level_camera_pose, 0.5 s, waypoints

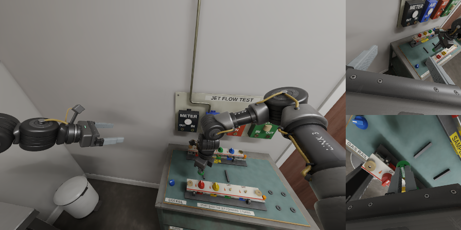R 151 571 349, 0 100 0, 61 0 79, 9. L -244 329 367, 66 49 58, 67 -1 -74, 110. Base. Camera 715, 0 55 84, 100 0 0
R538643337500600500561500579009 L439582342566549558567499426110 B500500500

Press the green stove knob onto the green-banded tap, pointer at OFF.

R565635321500600500600500495000 L439582342565549558567499426110
